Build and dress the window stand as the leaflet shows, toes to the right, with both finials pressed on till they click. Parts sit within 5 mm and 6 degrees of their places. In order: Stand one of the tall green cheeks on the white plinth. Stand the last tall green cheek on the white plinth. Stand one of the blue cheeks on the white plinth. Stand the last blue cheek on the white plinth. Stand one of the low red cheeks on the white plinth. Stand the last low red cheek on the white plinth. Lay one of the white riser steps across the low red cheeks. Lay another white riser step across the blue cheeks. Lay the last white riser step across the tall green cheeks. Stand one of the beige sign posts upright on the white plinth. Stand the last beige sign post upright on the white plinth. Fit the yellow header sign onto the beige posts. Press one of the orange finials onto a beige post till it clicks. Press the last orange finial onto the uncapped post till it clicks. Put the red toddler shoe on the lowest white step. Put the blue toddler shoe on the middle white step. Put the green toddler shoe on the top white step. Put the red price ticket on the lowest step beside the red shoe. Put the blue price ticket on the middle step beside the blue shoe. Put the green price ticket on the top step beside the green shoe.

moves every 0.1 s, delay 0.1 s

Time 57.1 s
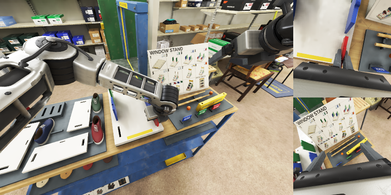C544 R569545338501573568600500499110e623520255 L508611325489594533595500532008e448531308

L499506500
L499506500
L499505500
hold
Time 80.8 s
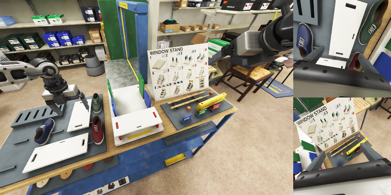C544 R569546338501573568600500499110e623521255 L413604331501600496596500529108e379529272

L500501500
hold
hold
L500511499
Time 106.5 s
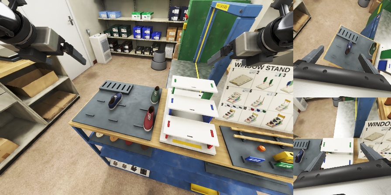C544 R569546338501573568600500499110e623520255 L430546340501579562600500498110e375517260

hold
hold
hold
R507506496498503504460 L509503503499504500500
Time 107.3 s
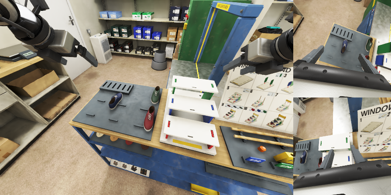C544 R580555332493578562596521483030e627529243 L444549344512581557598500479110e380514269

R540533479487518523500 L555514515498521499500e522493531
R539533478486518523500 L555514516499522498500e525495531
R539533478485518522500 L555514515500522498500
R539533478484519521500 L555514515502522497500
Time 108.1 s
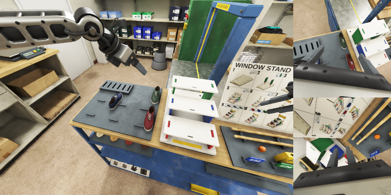C544 R615583312465587534541547422024e627541222 L493562356550578539564497424110e405518296

R541531478481520516500 L548511514506518495500
R541530479481520515500 L537508511506513496500
R541530479480519514500 L526505507504509497500
R540529479480519513500 L513502504502505498500
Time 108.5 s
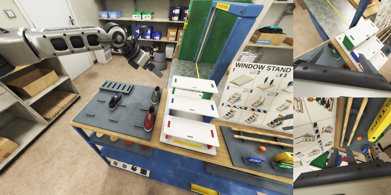C544 R633597302452585521504527404024e628538227 L510566361562572532546499411110e416526303

R538528480480518511500
R530523484484514508500
R520518490489510505500
R509513496494506502500
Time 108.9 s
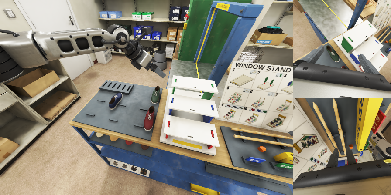C544 R646607295444582513481502402024e627537243 L511566361563571532545500411110e417526303

R501508499
R499504500
hold
hold
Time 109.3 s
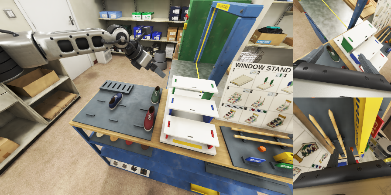C544 R646610295444582512479500402024e627537244 L511566361563571532545500411110e417526303

hold
R494507501
R488516503499500500500e499505499
R484521503e500506499 Le499497499
R484522503
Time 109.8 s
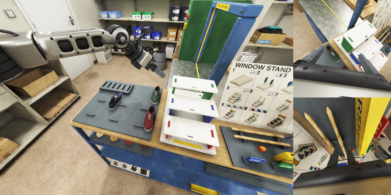C544 R643614296444582512479500402024e627539244 L511566361563571532545500411110e417526303

R489516502
R494509501
R497503501
hold
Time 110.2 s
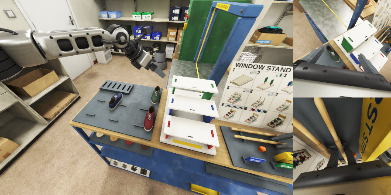C544 R639620297444582512479500402024e627540244 L511566361563571532545500411110e417525303

R500500500
R500500500500500500476
hold
R500501500
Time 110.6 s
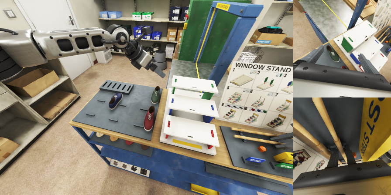C544 R639620297444582512479500402011e627540244 L511566361563571532545500411110e417525303

hold
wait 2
R500495500
R499489500
R493483502502500500500
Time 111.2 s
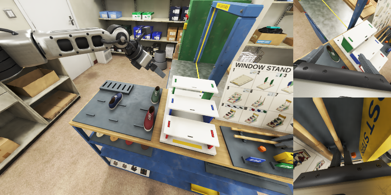C544 R639619297444582512479499402011e627539243 L511566361563571532545500411110e417525303

R485479503504501501500
R473471506506502502500
R462464508509502502500
R456460508510502502500
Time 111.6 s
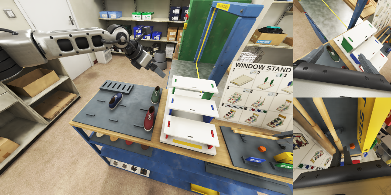C544 R629608299444580519477506403011e628537228 L511566361563571532545500411110e417525303

R453459509511503503500
R452461513512501502500
R451463516514499500500e496504481
R451467521516496499500e498505491
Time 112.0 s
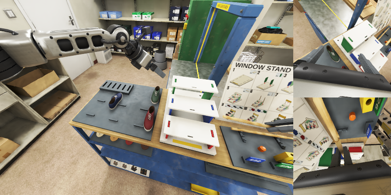C544 R609591304443575534475523406011e626538215 L511566361563571532545500411110e417526303

R451471525519493497500e500503501
R451475529520491494500
R452478531521490492500
R454481534522489490500
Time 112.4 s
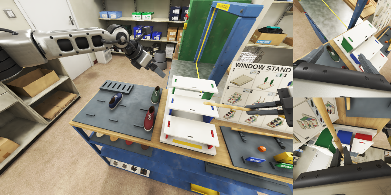C544 R588578316444568548488550415011e627538219 L511566361563571532545500411110e417525303

R455484535522488488500
R456486536523488486500
R457488538523488485500
R458490538522488483500
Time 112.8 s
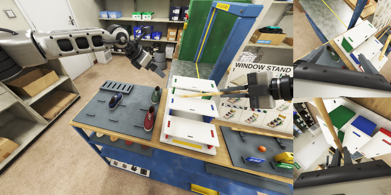C544 R568571332447560560514576437011e628535236 L511566361563571532545500411110e417525303

R459492539522488482500
R461492540523488481500e487491551
R462493540523488480500
R463493540522488479500
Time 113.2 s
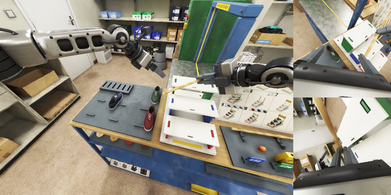C544 R550567349450552569546583470011e623532259 L511566361563571532545500411110e417525303

R464495540521488478500
R468496541521488476500
R472498541521488474500e471495540
R479501538519488473500e471490534
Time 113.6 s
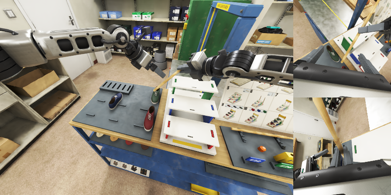C544 R535565366453546576575566506011e611530278 L511566361563571532545500411110e417525303

R487504534516488473500e474486526
R500508527511489476500e480484517
R510510520507489479500e486480509
R519513515504489480500e487474505
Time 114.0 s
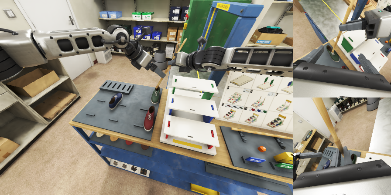C544 R531567379456547577590531532011e602523286 L511566361563571532545500411110e417525303

R524515512503489480500e487474504
R523514511502490483500e490484503
R517513508502492487500e496499503
R510512505501495492500e501509502
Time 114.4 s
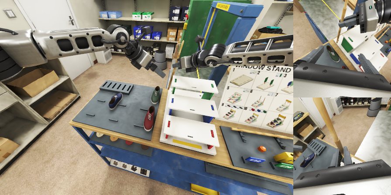C544 R540572384458556572588505547011e599516288 L511566361563571532545500411110e417525303

R505510502e503511501
R501507500500500499500e502508501
R500504500e502506500
R500502500
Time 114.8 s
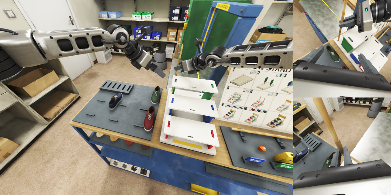C544 R541577385459557571587500550011e599520288 L511566361563571532545500411110e417526303

hold
hold
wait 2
R501501501
R502501502
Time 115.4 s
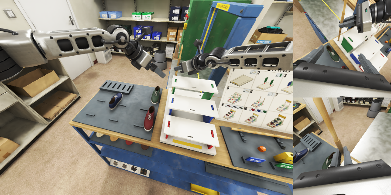C544 R542577385459557571587500550011e600521288 L511566361563571532545500411110e417526303

R502501502
R501502501
R500504500
R500505500
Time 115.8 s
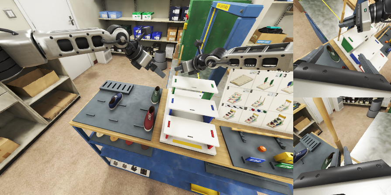C544 R542578386459557571587500550011e600522289 L511566361563571532545500411110e417525303

R501506500e501507501
R501506500
R501506500
R500505500
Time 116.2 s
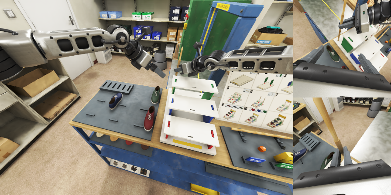C544 R542580386459557571587501550011e600524289 L511566361563571532545500411110e417525303

R500506500
R500506500
R500506500e501506500
Re501506500
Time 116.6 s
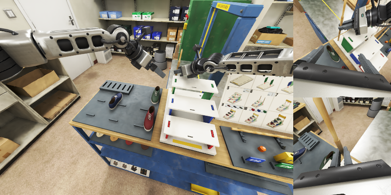C544 R542582386459557571587500550011e600525289 L511566361563571532545500411110e417525303

hold
hold
hold
R500501501
hold
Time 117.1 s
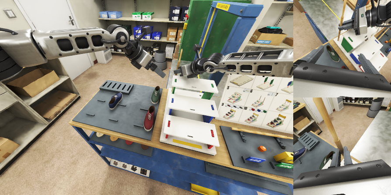C544 R542582386459557571587500550011e600525289 L511565361563571532545500411110e417525303

hold
hold
R500500500
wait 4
R500500500500500500514 L497499491500503497500
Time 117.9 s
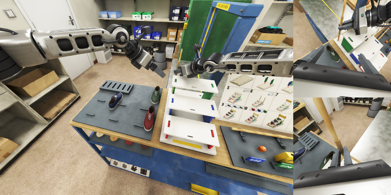C544 R542582386459557571587500550011e600525289 L511565361563571532545500411110e417525303

R501500499 L492498480500506493500
R504497494 L486497467501509489500
R507494488 L482496457501511486500
R511491485499501501500 L479494450502513484500
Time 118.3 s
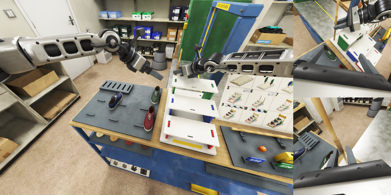C544 R543581384459557571587500550025e603525287 L506564350574562525536496407110e402532296

R515490483497502503492 L478493448502513482500
R524491479493505507500 L477494447503513481500
R533493475488509512500 L477494447504512481500
R541493471485512516500 L477493447504511480500
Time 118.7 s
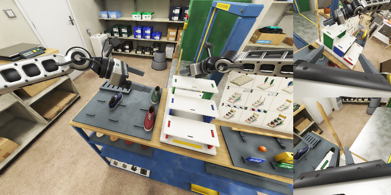C544 R552577375459559569589511544017e612524276 L496562328591539512516492402110e384546279

R546493467482513519500 L476492448504510480500
R549495466481514519500 L476492450505509480500
R548498465480515518500 L478493453505508481500
R547504465479516517500 L483495464504506485500
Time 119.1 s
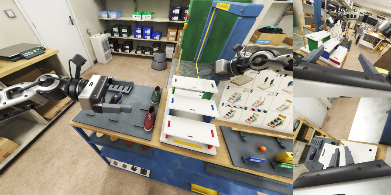C544 R572574361455565562588544517017e623528258 L485558306599510501501497400110e374554257

R546510466478516517500 L488496476502504489500e493496479
R546516466478517516500 L494498487501502494500
R545519466478517515500
R545521467478518515500
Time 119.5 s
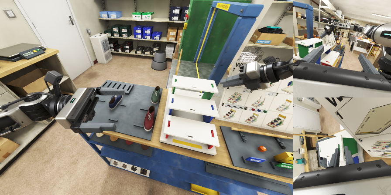C544 R592579345452571551573565479017e627533244 L481557297600497497497500400110e372553251

R545521468478519514500
R545522467479519513500
R545521467479520512500
R545521468479520511500
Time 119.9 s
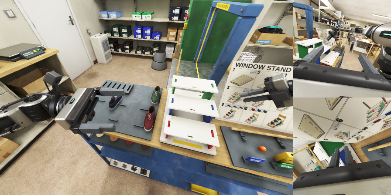C544 R612589330450575542547565440017e628536236 L481557297600497496496500400110e372553251

R544521468479520511500
R544522468479521510500
R544522468479521510500
R543521469479520509500
